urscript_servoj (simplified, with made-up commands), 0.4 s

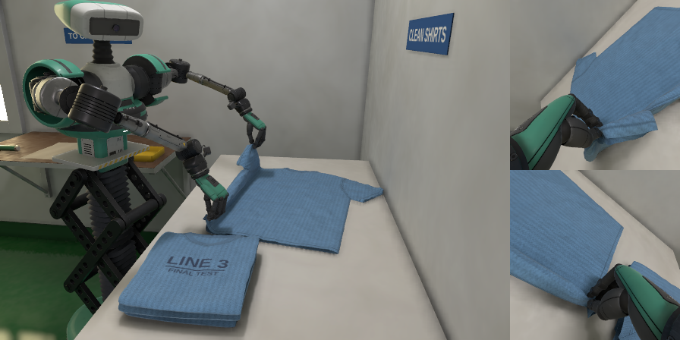R joints 96 27 -122 108 52 -58 93, 431 -34 55, -19 -2 -98, 98 9 -19, 0, tips 14 38 125, 21 50 126, 3 49 124, -12 47 121, -28 49 109. L joints 83 108 -94 121 72 -47 25, 365 450 154, -11 -1 -99, -99 -8 11, 0, tips 14 -42 124, 21 -51 126, 6 -52 127, -12 -47 122, -28 -49 109. Torso joints 311. Base. Camera 995 -1014 589, -37 87 -32, 92 39 0
right: servoj([1.6809, 0.4724, -2.1229, 1.8820, 0.9123, -1.0118, 1.6185])
right: rq_move(255)
right: set_thumb([0.014, 0.038, 0.125])
right: set_index([0.021, 0.050, 0.126])
right: set_middle([0.003, 0.049, 0.124])
right: set_ring([-0.012, 0.047, 0.121])
right: set_little([-0.028, 0.049, 0.109])
left: servoj([1.4412, 1.8792, -1.6469, 2.1176, 1.2613, -0.8216, 0.4408])
left: rq_move(255)
left: set_thumb([0.014, -0.042, 0.124])
left: set_index([0.021, -0.051, 0.126])
left: set_middle([0.006, -0.052, 0.127])
left: set_ring([-0.012, -0.047, 0.122])
left: set_little([-0.028, -0.049, 0.109])
set_torso([0.311])
set_base([0.000, 0.000, 0.0000])

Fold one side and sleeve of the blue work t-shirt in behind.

right: servoj([1.6813, 0.4493, -2.0930, 1.7778, 1.0589, -0.9854, 1.4789])
right: set_thumb([0.019, 0.074, 0.106])
right: set_index([0.019, 0.030, 0.115])
right: set_middle([0.005, 0.041, 0.120])
right: set_little([-0.028, 0.050, 0.109])
left: servoj([1.4382, 1.6227, -1.5839, 1.8618, 1.3256, -0.8966, 0.4107])
left: set_thumb([0.020, -0.077, 0.106])
left: set_index([0.019, -0.030, 0.116])
left: set_middle([0.005, -0.040, 0.120])
left: set_little([-0.028, -0.050, 0.109])
set_base([0.000, 0.000, -0.0002])
